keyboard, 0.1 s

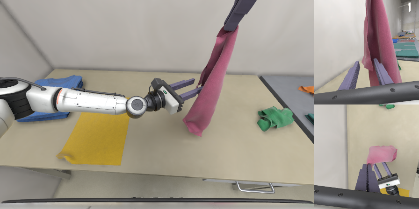R 176 84 325, 5 91 42, -16 42 -89, 3. L 156 306 356, 86 7 50, 50 0 -87, 45. Base. Head 0 50. Camera 1367, 0 77 64, 100 0 0

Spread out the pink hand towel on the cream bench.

R> z2 L> d1 w1 x33
